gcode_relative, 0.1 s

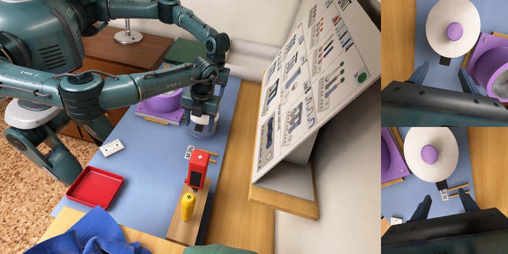R 571 -8 116, 2 2 -100, 100 -6 2, 66. L 569 159 115, -1 0 -100, -100 0 1, 71. Base. Camera 661 -544 654, -15 68 -71, 96 28 7

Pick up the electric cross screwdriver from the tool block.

T1 G91 G1 X0.6 Y-9.0 Z8.7 A1.1 B-1.0 C-4.0 S71.6
T2 G91 G1 X-0.5 Y0.0 Z8.5 A0.0 B0.0 C0.0 S79.6
